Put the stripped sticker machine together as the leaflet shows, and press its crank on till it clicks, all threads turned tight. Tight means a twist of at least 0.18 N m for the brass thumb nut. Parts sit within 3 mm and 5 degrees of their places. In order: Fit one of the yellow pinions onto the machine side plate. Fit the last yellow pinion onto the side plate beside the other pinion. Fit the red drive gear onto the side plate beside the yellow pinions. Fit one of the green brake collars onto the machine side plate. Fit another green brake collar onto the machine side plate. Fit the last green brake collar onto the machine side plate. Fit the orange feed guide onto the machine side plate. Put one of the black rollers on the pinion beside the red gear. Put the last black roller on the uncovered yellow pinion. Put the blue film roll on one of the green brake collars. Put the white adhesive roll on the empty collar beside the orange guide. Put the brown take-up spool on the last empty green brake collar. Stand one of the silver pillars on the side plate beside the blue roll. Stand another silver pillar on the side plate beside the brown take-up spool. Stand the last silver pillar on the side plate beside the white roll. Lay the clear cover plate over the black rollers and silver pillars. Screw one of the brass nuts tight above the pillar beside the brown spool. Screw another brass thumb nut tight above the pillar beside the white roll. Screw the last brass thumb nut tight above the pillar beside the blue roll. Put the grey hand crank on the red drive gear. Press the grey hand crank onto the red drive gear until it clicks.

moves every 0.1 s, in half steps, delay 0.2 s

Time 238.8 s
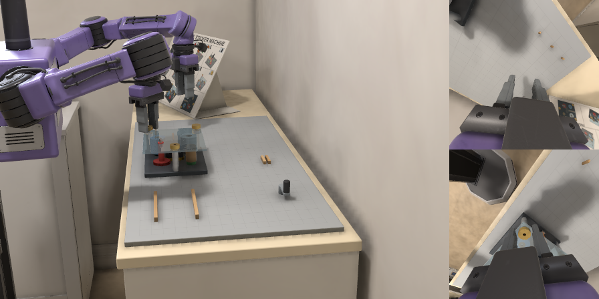C518 R441616657500600500546500589034e454549575 L463605714500600500439500579039e389558752

R500500500500356500500e512566501
R500502500500358500500
R500500500500366500480e506562502
R500500500500406500500
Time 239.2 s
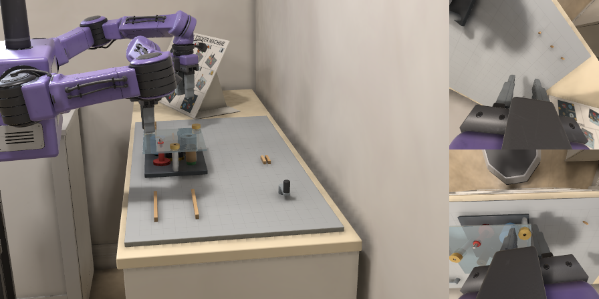C518 R441616657500600500463500593034e456560574 L463605714500600500439500579039e389558752

R498500500500450500500
R500500498
R500500498500506500500
R500500498500548500500
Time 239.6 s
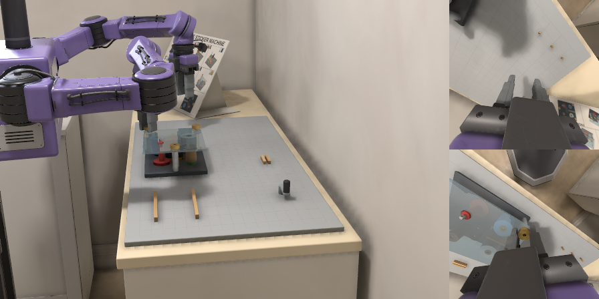C518 R440616657500600500421500562024e457569575 L463605714500600500439500579039e389558753

R500500498500592500500e496456500
R500500498500628500500e494444498
R500500498500642500500
R500500498500644500500e490440499
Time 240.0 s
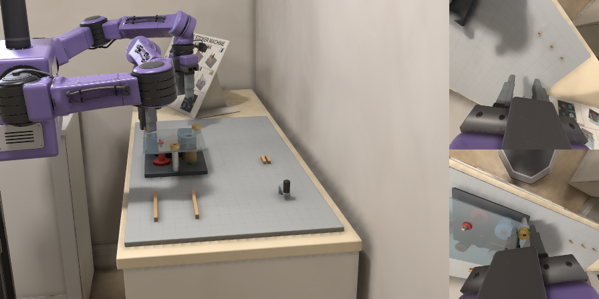C518 R440616657500600500436500577024e457565575 L463605714500600500439500579039e389558753

R500500498500644500500
R500500498500644500500e484438503
R500500498500646500500
R500500498500644500500e478436507
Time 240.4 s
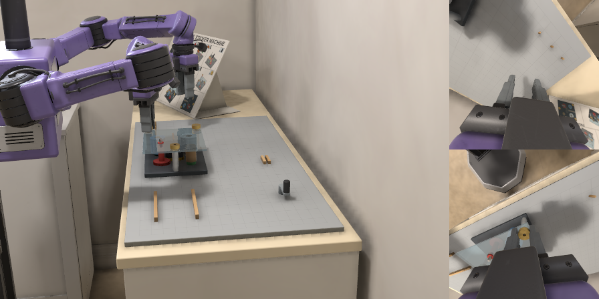C518 R440616657500600500525500597024e455555574 L463605714500600500439500579039e389558752

R500500498500644500500
R500500498500644500500e473440511
R500500498500644500500
R500500498500644500500e465440516
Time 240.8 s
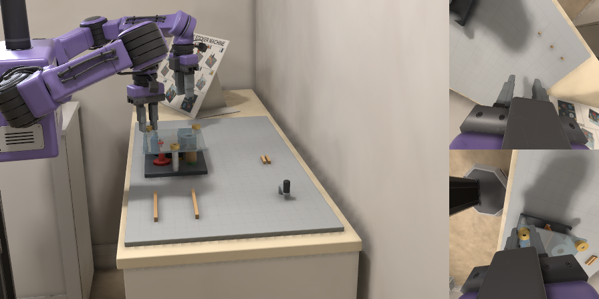C518 R440616657500600500589500545024e452544576 L463605714500600500439500579039e389558752

R500500498500644500500
R500500498500644500500e459440520
R500500498500644500500
R500500498500642500500e451444525
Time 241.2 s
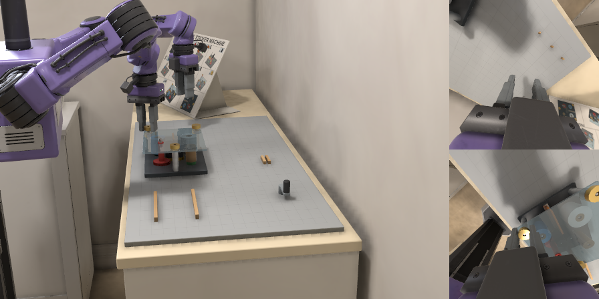C518 R440616657501600500593500462024e446533578 L463605714500600500439500579039e389558752

R500500498500642500500
R500500498500642500500e442448531
R500500498500644500500
R500500498500644500500e436456535
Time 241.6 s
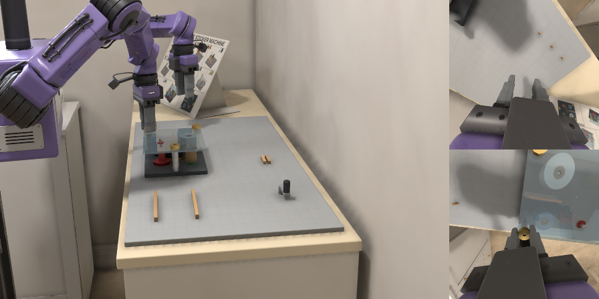C518 R440616657500600500533500406024e437523582 L463605714500600500439500579039e389558752

R500498498500636500500
R500498498500596498500
hold
hold
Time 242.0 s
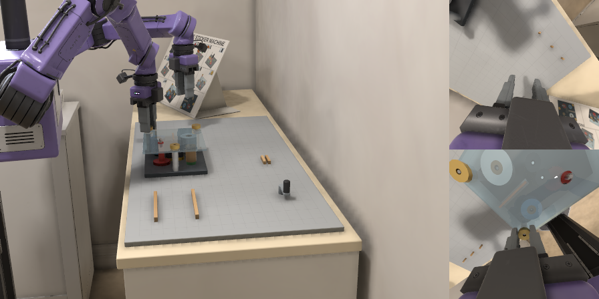C518 R440616657500600500452500412024e427515588 L463605714500600500439500579039e389558752

hold
R500498498500500500500
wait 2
R500498498500498500510
hold
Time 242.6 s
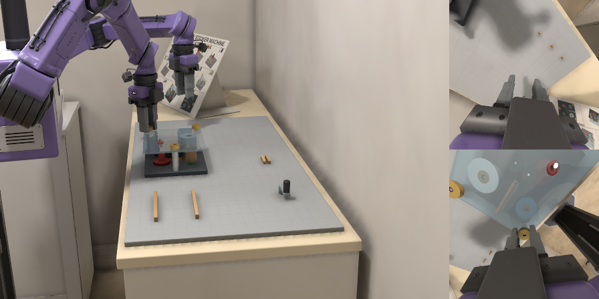C518 R440616657500600500441500419024e423514590 L463605714500600500439500579039e389558752

hold
hold
R500500500500492500500
R500500500500452500500e527514485
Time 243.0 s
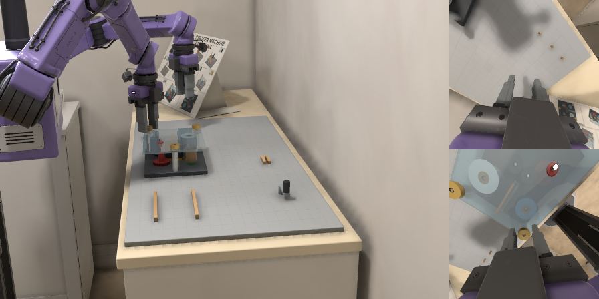C518 R441616657500600500442500419034e423514590 L463605714500600500439500579039e389558752

R500500500500408500500
R500500500500372500500e564538465
R502500498500360500500
R500500500500358500500e566552463
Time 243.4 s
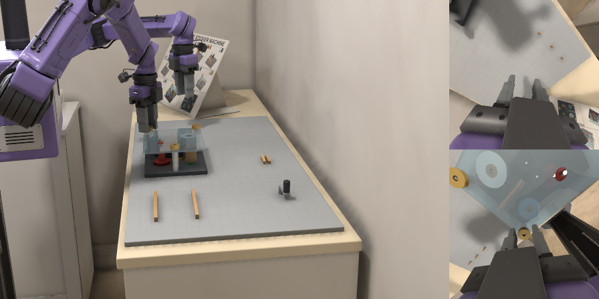C518 R440616657500600500461500408034e426515588 L463605714500600500439500579039e389558752

R500500500500358500500
R500500500500358500500e558558471
R500500500500358500500
R500500500500358500500e549562477
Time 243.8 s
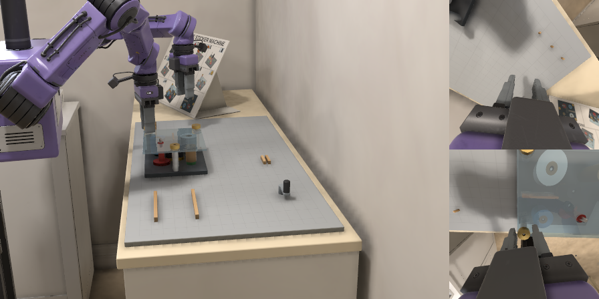C518 R440616657500600500543500410034e437523582 L463605714500600500439500579039e389558752

R500502500500358498500
R500500500500358498500e541566480
R500500500500358500500
R500500500500358500500e533566488
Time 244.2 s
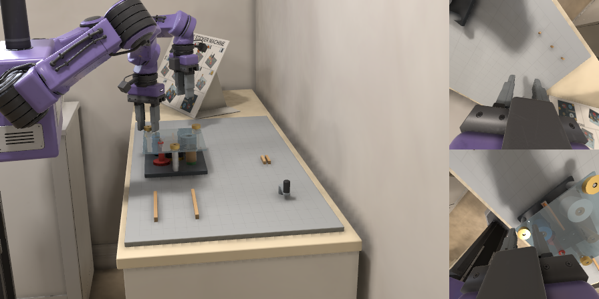C518 R441616657500600500596500472034e446534578 L463605714500600500439500579039e389558752

R500500500500358500500
R500500500500358500500e526566491
R500500498500356498500
R500500498500358500500e520568495
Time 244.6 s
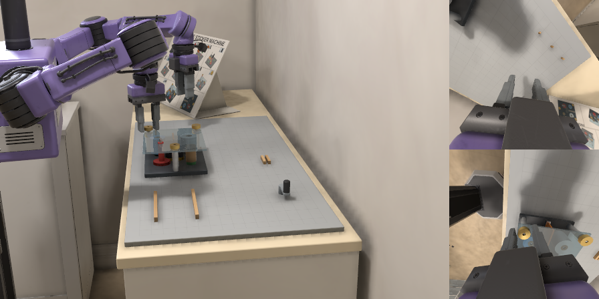C518 R441616657500600500584500554034e452544575 L463605714500600500439500579039e389558752

R500502500500356498500
R498502500500358500500e514568499
R500500500500358498500
R498500500500358500500e508562504
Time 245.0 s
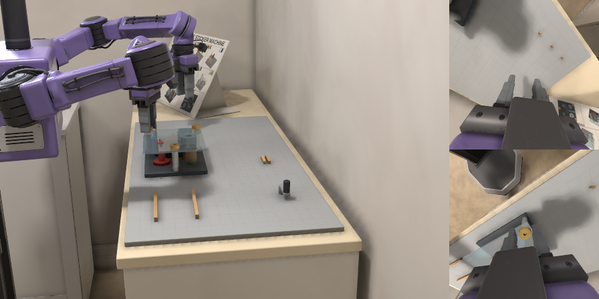C518 R441616657500600500526500597034e455555574 L463605714500600500439500579039e389558752

R500500500500366500480e506560502
R500500500500404500500
hold
hold
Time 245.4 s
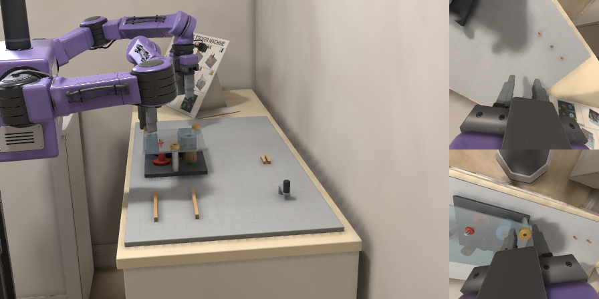C518 R440616657500600500437500577032e457566575 L463605714500600500439500579039e389558752

R502500500500506498500
R502500500500548500500
R502500500500594500500e496456500
R502500498500630500500e494442498
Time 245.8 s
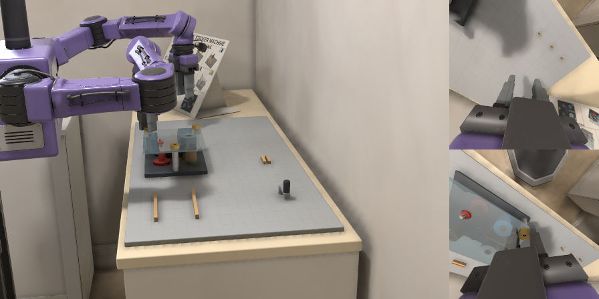C518 R440616657500600500422500562024e457569575 L463605714500600500439500579039e389558753

R502500498498642500500e492440498
R502500498498644500500
R502500498500646500500e486434503
R502500498500646500500
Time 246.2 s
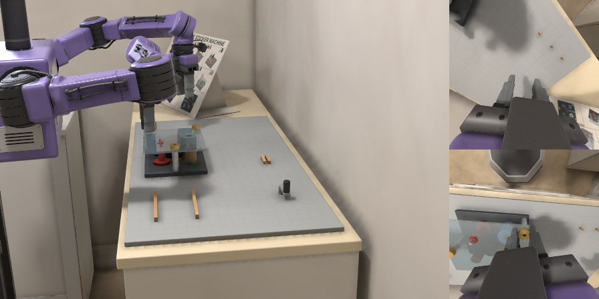C518 R440616657500600500472500596024e456561574 L463605714500600500439500579039e389558752

R502500498500646500500e482436505
R502500498498646500500
R502500496498646500500e476436509
R502500496498646500500
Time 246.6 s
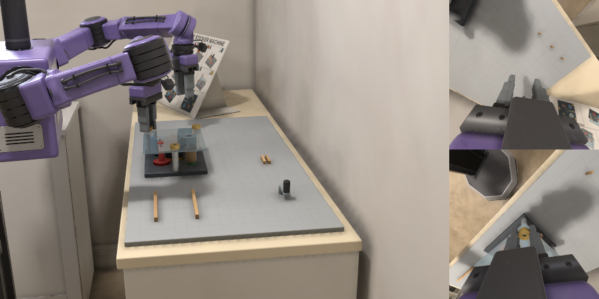C518 R440616657500600501553500585024e454550575 L463605714500600500439500579039e389558752

R502500496498646500500e469438512
R502500496498646500500
R500500496500646500500e461438518
R500500496500646500500
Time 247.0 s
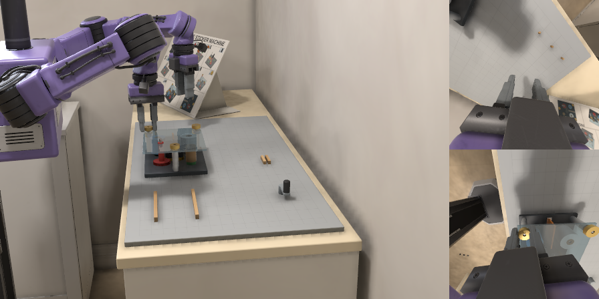C518 R440616657500600500599500516024e449539577 L463605714500600500439500579039e389558752

R500500496500646500500e453440522
R500500496500646500500
R500500496500646500500e446444529
R500500496498646500500
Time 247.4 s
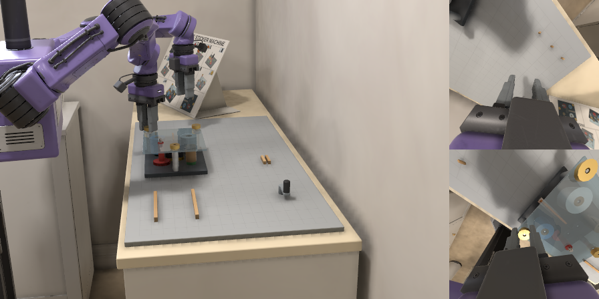C518 R441616657500600501577500436024e442528580 L463605714500600500439500579039e389558752

R500500496498646500500e438450535
R498500498500646500500
R500498498500638500500e436462537
R500498498500598500500
